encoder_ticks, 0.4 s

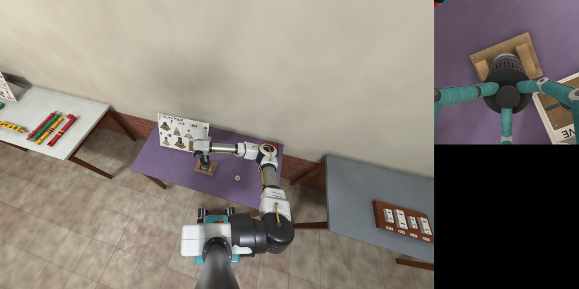R joints 69 15 -83 105 70 -96 67, 493 73 198, 0 0 -100, 94 34 0, 25, tips 0 -18 199, 17 10 199, -17 10 199. Torso joints 489. Base. Camera 43 -7 1216, 48 -1 -88, -3 -100 0
2831,2224,1099,3241,2846,957,2814,25,0,-18,199,17,10,199,-17,10,199,489,0,0,2048

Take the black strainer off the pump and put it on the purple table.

2855,2141,1124,3225,2873,911,2919,11,0,4,191,-12,-7,186,11,-6,186,489,0,0,2048
